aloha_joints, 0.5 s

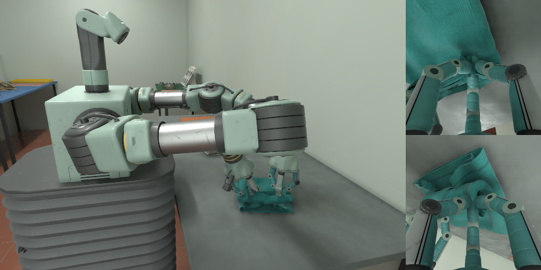R joints 104 29 -114 129 -143 83 157, 469 -91 41, 44 8 -90, -28 96 -5, 3, tips 0 -11 143, 9 5 143, -8 4 143. L joints 99 -16 -118 42 -88 92 13, 573 -114 39, 0 1 -100, 98 -21 0, 4, tips 0 11 144, 8 -5 142, -8 -5 143. Torso joints 260. Base. Camera 152 -730 473, 23 92 -32, 97 -23 2
[1.733, -0.286, -2.063, 0.730, -1.539, 1.611, 0.227, 0.03, 0.000, 0.011, 0.144, 0.008, -0.005, 0.142, -0.008, -0.005, 0.143, 1.815, 0.512, -1.984, 2.254, -2.501, 1.455, 2.736, 0.02, 0.000, -0.011, 0.143, 0.009, 0.005, 0.143, -0.008, 0.004, 0.143, 0.260, 0.000, 0.000, 0.000]

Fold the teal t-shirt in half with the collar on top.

[1.724, -0.292, -2.059, 0.728, -1.540, 1.596, 0.238, 0.07, 0.000, -0.008, 0.132, -0.013, 0.008, 0.126, 0.013, 0.008, 0.126, 1.812, 0.517, -1.994, 2.262, -2.515, 1.464, 2.741, 0.08, 0.000, 0.006, 0.133, -0.015, -0.008, 0.125, 0.015, -0.009, 0.125, 0.260, 0.000, 0.000, 0.001]
